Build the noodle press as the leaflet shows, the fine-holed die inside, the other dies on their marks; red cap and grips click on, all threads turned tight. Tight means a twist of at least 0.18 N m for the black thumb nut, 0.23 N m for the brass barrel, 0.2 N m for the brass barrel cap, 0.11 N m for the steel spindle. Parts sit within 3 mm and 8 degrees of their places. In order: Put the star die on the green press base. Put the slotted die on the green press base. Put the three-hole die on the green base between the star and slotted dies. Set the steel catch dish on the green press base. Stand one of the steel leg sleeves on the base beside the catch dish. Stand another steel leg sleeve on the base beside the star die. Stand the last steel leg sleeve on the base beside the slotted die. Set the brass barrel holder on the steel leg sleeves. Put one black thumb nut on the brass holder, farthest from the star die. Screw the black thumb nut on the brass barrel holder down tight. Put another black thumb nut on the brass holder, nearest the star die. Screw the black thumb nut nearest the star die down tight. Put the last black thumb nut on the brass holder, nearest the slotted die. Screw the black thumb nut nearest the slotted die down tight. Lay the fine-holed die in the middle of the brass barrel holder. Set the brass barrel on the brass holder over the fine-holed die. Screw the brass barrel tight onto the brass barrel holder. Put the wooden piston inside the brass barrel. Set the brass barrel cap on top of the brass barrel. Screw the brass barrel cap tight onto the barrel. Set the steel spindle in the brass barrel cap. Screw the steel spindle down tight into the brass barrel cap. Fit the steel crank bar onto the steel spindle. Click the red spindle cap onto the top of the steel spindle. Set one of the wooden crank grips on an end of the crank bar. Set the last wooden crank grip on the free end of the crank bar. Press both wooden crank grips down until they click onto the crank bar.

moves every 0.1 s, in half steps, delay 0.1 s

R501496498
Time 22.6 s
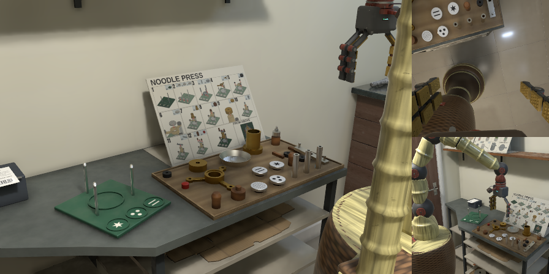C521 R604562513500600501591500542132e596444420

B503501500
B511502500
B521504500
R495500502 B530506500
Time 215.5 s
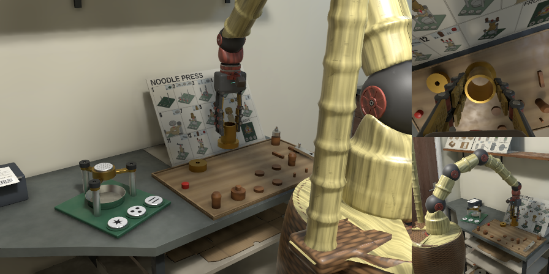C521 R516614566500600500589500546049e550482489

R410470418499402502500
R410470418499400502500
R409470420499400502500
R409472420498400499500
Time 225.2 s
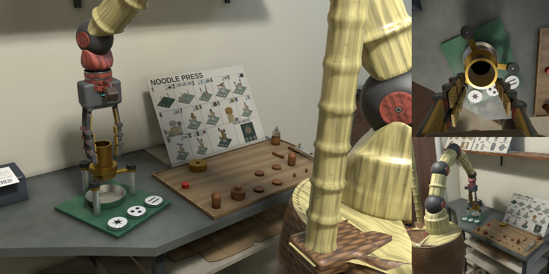C521 R437604489499600502581500558055e514475448

R486496533
R475496542
R470496549
R474496533
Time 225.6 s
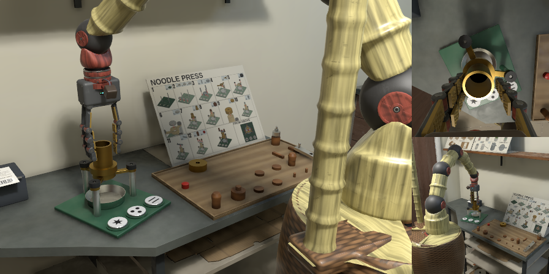C521 R434604495500600501581500558056e512478451

R482496504
R500494470
R525494445
R540494444
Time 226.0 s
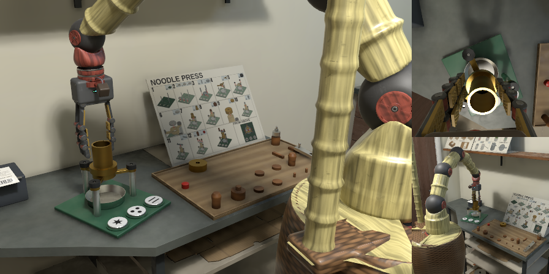C521 R430605498500600501581500558056e509480452

R538494456
R526496481
R516498503
R501498522
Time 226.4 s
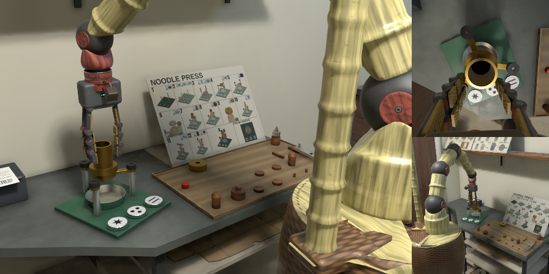C521 R437604489499600502581500558055e514475448

R486496535
R474496544
R470496549
R474496533
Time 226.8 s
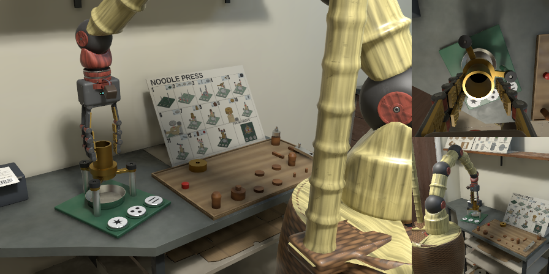C521 R435604494500600501581500558056e512478451

R482494504
R499494472
R525496445
R537496447
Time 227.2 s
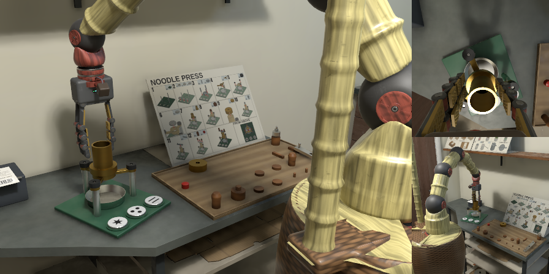C521 R430605498500600501581500558056e509480452

R531494464
R512496496
R492498523
R486500529
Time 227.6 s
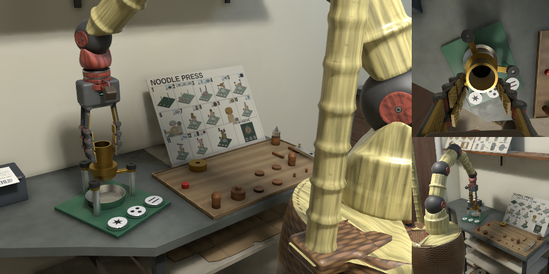C521 R435604491499600502581500558055e513476449

hold
hold
hold
hold
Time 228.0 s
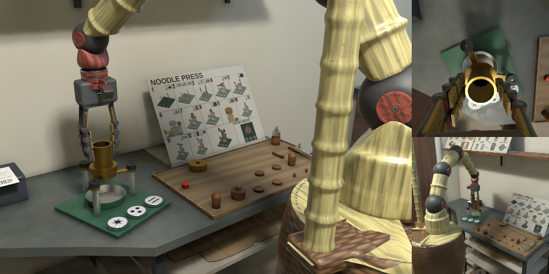C521 R433605495500600501581500558055e511478451

hold
hold
R503498503
hold
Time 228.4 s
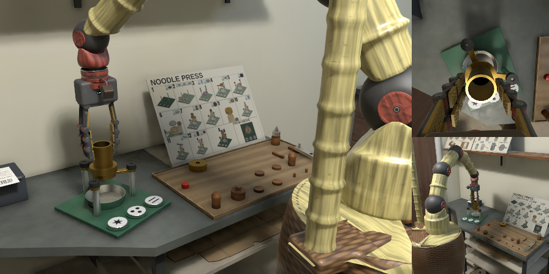C521 R433604495500600501581500558055e511478451

R504496499
hold
hold
R503496499500500500460
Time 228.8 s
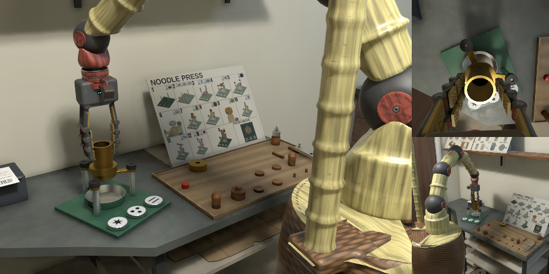C521 R433605495500600501581500558055e511478451

R503496499500500500460
R503496499500500500460
hold
R503496499500500500460
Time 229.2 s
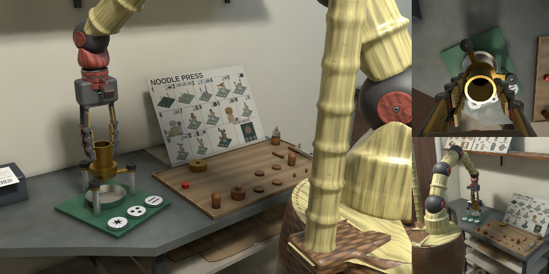C521 R433605495500600501581500558049e511478451

R503496499500500500490
R504496499500500500490
R504496499500500500490
R503496499500506500500
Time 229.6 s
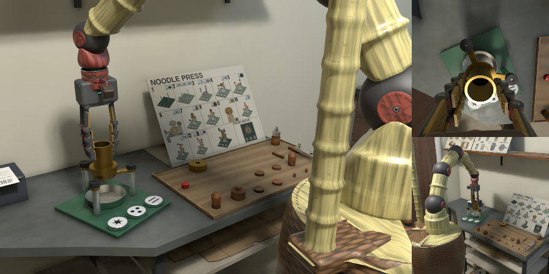C521 R433605495500600501581500558049e511478451

R503496499500546500500
R503496499499590502500
R503496499501616503500
R503496499502620501500
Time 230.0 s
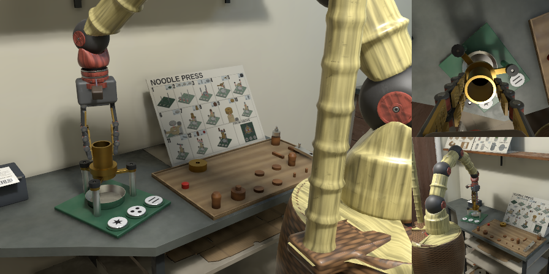C521 R433605495500600501597500523049e511478451

R503496499500622500500
R503496499498622499500
R503496499499622502500
R502496501500620500500
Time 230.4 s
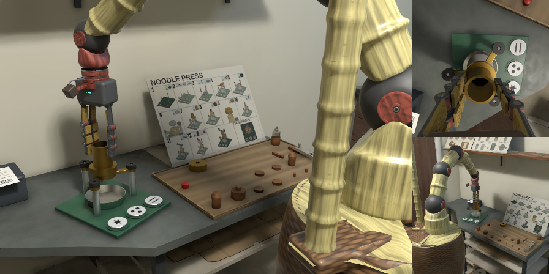C521 R433605495500600500581500442049e511478451

R502496501500620500500
R502496501500614500500
R502496501502576501500
R502496501502532501500
